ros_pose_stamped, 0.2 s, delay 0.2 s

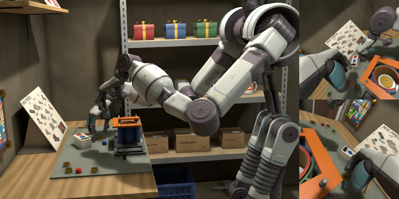R 788 -183 61, 1 -1 -100, 86 51 0, 40, tips 21 28 153, 34 88 155, 9 88 155. L 717 -8 220, 1 0 -100, -90 43 -1, 40, tips 21 -28 153, 33 -88 154, 9 -88 154. Base. Camera 656 1652 623, -7 -97 -22, -100 8 -3
right_pose: {position: {x: 0.7884, y: -0.1829, z: 0.0605}, orientation: {x: 0.495, y: 0.869, z: -0.002, w: 0.006}}
right_gripper: {position: 0.0398}
right_thumb: {thumb_x: 0.0213, thumb_y: 0.0277, thumb_z: 0.1531}
right_index: {index_x: 0.0340, index_y: 0.0880, index_z: 0.1547}
right_middle: {middle_x: 0.0094, middle_y: 0.0878, middle_z: 0.1545}
left_pose: {position: {x: 0.7166, y: -0.0080, z: 0.2197}, orientation: {x: -0.532, y: 0.847, z: -0.002, w: 0.005}}
left_gripper: {position: 0.0399}
left_thumb: {thumb_x: 0.0210, thumb_y: -0.0278, thumb_z: 0.1529}
left_index: {index_x: 0.0334, index_y: -0.0881, index_z: 0.1542}
left_middle: {middle_x: 0.0094, middle_y: -0.0882, middle_z: 0.1544}
base: {forward: 0.0000, left: 0.0000, turn_left: 0.000}

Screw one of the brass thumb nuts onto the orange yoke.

right_pose: {position: {x: 0.7875, y: -0.1829, z: 0.0535}, orientation: {x: 0.495, y: 0.869, z: -0.001, w: 0.006}}
right_thumb: {thumb_x: 0.0214, thumb_y: 0.0275, thumb_z: 0.1531}
right_index: {index_x: 0.0339, index_y: 0.0877, index_z: 0.1548}
right_middle: {middle_x: 0.0093, middle_y: 0.0879, middle_z: 0.1546}
left_pose: {position: {x: 0.7166, y: -0.0075, z: 0.2195}, orientation: {x: -0.532, y: 0.847, z: -0.002, w: 0.005}}
left_gripper: {position: 0.0400}
left_thumb: {thumb_x: 0.0212, thumb_y: -0.0277, thumb_z: 0.1528}
left_index: {index_x: 0.0334, index_y: -0.0882, index_z: 0.1542}
left_middle: {middle_x: 0.0093, middle_y: -0.0883, middle_z: 0.1544}
base: {forward: 0.0000, left: 0.0001, turn_left: 0.000}
